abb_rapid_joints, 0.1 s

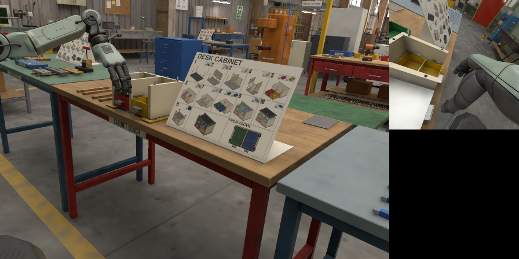R joints -28 14 97 -36 -101 88, 592 142 982, 15 11 -98, 41 -91 -4, 99, tips 20 -3 149, 27 114 151, 6 117 150, -16 117 145. Torso joints 793. Base. Camera 611 -1019 1233, 22 91 -34, 97 -22 6
MoveAbsJ [-28.4,13.8,97.1,-36.4,-100.9,87.7], vmax, fine, tool0;
g_MoveTo 98.7;
Set_thumb [19.6,-2.6,148.7];
Set_index [27.0,113.7,150.6];
Set_middle [5.7,116.6,149.6];
Set_ring [-16.0,116.9,145.4];
Set_torso [793.5];
Set_base [0.0,0.0,0.0];

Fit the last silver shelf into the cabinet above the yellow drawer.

MoveAbsJ [-24.4,17.0,99.8,-36.3,-103.6,78.2], vmax, fine, tool0;
g_MoveTo 92.4;
Set_thumb [19.6,0.6,148.6];
Set_index [27.0,112.1,150.3];
Set_middle [5.7,112.2,149.6];
Set_ring [-16.0,112.5,145.4];
